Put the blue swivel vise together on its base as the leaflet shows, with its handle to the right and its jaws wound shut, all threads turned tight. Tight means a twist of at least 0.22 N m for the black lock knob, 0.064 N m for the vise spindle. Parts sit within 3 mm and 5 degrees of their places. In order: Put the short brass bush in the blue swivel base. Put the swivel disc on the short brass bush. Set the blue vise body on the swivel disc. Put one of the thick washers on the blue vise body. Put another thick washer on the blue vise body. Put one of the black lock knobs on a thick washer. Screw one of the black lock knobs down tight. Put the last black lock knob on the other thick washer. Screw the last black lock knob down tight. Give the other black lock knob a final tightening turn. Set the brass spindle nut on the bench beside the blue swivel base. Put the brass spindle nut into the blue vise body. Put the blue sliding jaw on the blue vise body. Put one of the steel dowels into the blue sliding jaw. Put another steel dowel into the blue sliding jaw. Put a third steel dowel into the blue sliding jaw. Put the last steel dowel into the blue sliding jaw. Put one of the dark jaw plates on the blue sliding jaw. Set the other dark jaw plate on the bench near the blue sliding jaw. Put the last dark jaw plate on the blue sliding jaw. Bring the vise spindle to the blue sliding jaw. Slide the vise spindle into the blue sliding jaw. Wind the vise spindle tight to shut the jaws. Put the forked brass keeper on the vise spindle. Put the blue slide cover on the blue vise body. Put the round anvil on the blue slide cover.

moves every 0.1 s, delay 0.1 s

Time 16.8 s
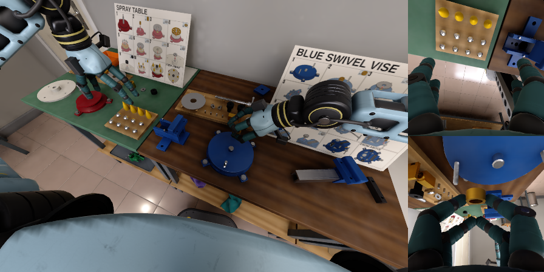C556 R526586314439572533452499412022t519481631i519519631m481506627r481494627e623534254 L432568334500600500598500481112t519566631i519434631m481434631r481566631e386543280

R496522488t500510497i500483494m500498499r500503499
R499514496i500484494r500502499
R500506498500499500500t500511497i500482493m500496498r500504498
hold
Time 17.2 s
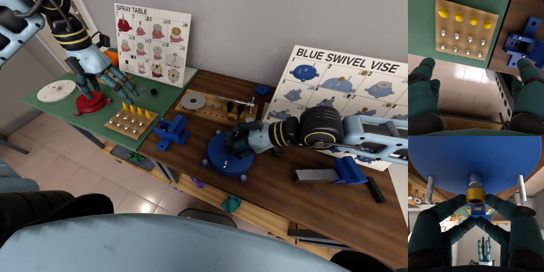C556 R523593307434569528460500408022t519481631i519519631m481507627r481493627e624539253 L432568334500600500598500481112t519566631i519434631m481434631r481566631e386543280

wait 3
Rt500510497i500483494m500497499r500503499
hold
R500500500
hold
Rt500509497i500484494m500498499r500502499
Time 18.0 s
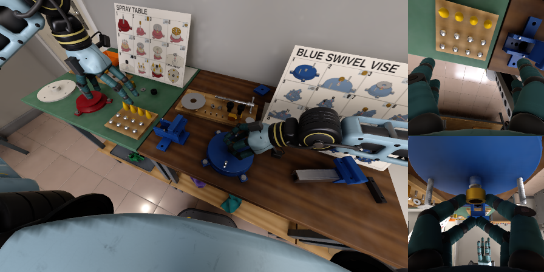C556 R524594307434569528461500408022t519481631i519519631m481507627r481493627e624539253 L432568334500600500598500481112t519566631i519434631m481434631r481566631e386543280

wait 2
R501500499
R501502498500500499500
R501504498
R501504498
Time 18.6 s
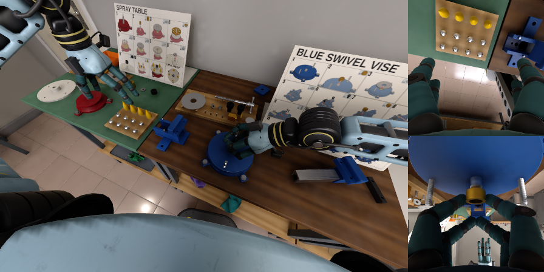C556 R524594307434570528461500408022t519481631i519519631m481507627r481493627e624539253 L432568334500600500598500481112t519566631i519434631m481434631r481566631e386543280

R501503499
R500503499
R500503499
R500504499
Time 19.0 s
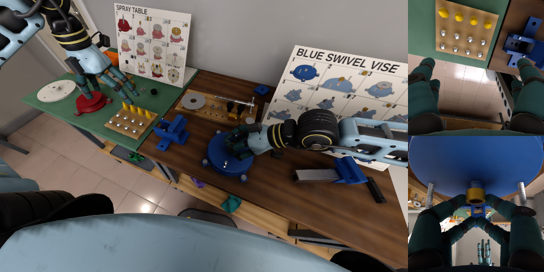C556 R524595307434570528461500408022t519481631i519519631m481507627r481493627e624540253 L432568334500600500598500481112t519566631i519434631m481434631r481566631e386543280

R500505499
R500506499
R501506499
hold
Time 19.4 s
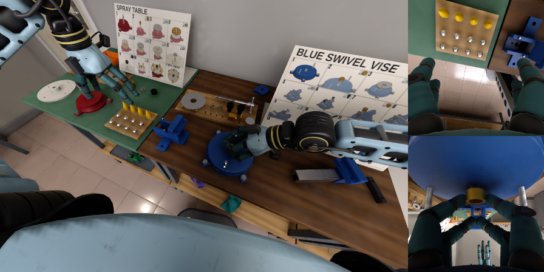C556 R524597307434570528461500408022t519481631i519519631m481507627r481493627e624540254 L432568334500600500598500481112t519566631i519434631m481434631r481566631e386543280

hold
hold
Rt500508498i500487496 L508503504
Rt500503500i500495499m500499500r500501500 L518508509
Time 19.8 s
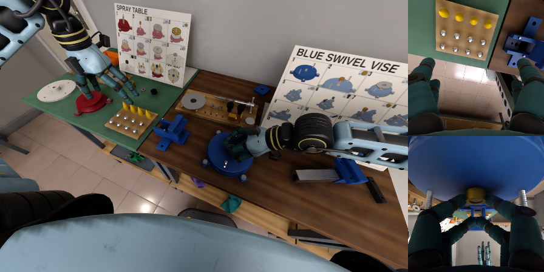C556 R524598307434570528461500408022t519481631i519519631m481507627r481493627e624541254 L433568334500600500598500481112t519566631i519434631m481434631r481566631e387543280

Rt500499500i500501500m500501500r500499500 L530514517500499500500
R500500499t500497500i500503500m500503500r500497500 L539518523
Rt500495499i500505499m500505500r500495500 L546521527
Rt500491499i500508499m500515502r500485502 L549523529501499500500
